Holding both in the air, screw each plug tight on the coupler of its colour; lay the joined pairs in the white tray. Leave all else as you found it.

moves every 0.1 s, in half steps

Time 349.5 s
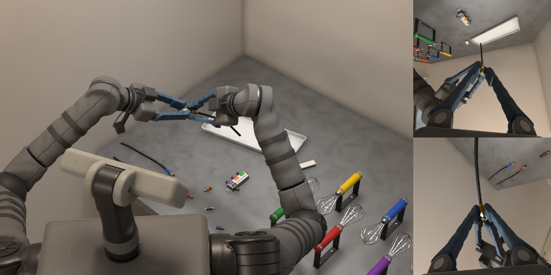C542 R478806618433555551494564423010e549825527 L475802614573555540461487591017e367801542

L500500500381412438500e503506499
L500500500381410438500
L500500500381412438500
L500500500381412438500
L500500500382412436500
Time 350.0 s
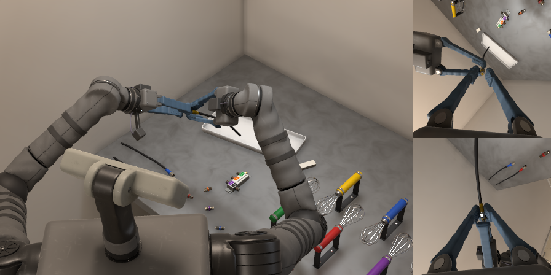C542 R478806618433555551494564423010e549825527 L475802614573555540433566533017e368801542

L500500500387416440500
L500500500417438457500
L500500500450464474500
hold
hold
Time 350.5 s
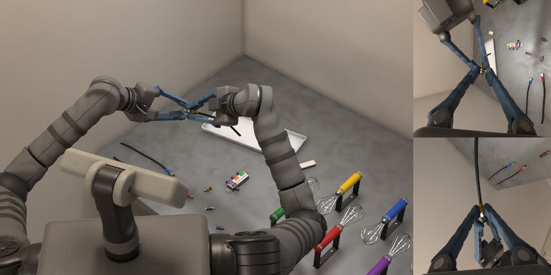C542 R478806618433555551494564423010e549825527 L475802614574555539454583469017e368801542

L500500500498498499500
hold
hold
hold
L499498497504500502483
L499498497512506508500
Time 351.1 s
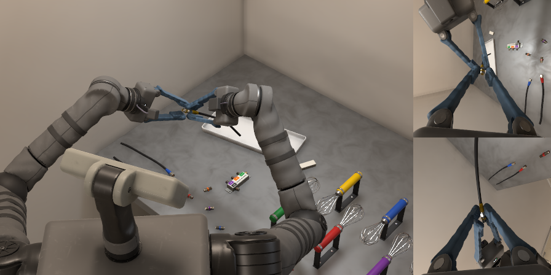C542 R478806618433555551494564423010e549825527 L475802614573555540454583469017e368801542

L499498497542528524500
L501500498574552541500
L500500500598572555500
L500500500611582561500
L500500500613588564500
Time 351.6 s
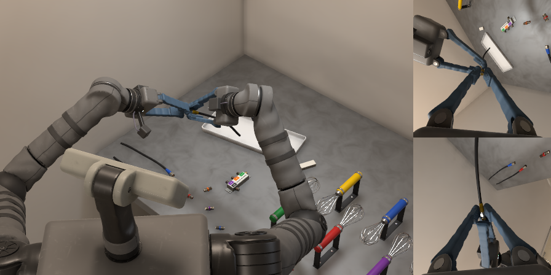C542 R479806618433554551494564423010e549825527 L475802614572555541431565532008e367800542

L500500500615590565500
L500500500615590565500
L500498500618588564500
L500498500618588564500e501504498
L500498500618588564500
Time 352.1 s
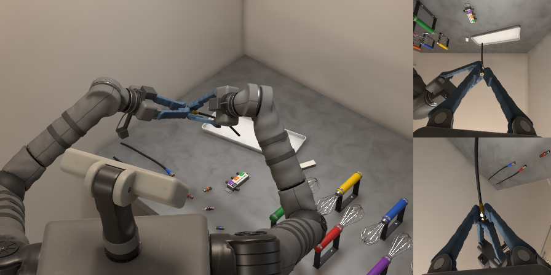C542 R478806618433554551494564423010e549825527 L475802614572555541459486590008e366800542

L501498498617588566500
L501500498617588566500
L501500498617590566500
L500500500615590565500
L500500500615590565500
